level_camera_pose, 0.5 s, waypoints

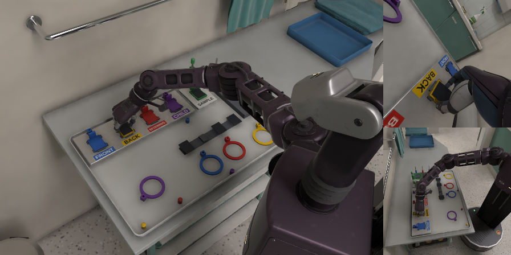R -162 889 755, -15 98 15, -77 -2 -64, 21, tips 12 15 105, 12 62 105, 5 37 59, -8 34 53, -18 33 48. Base. Camera 1684, 5 76 65, 100 -7 0
R460722439485598515423498436021t500500500i500500500m500500500r500500500l500500500 B500500500

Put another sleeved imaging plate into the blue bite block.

R459722439485598515423498436027t500496500i500504500m500500503r500500503l500500501
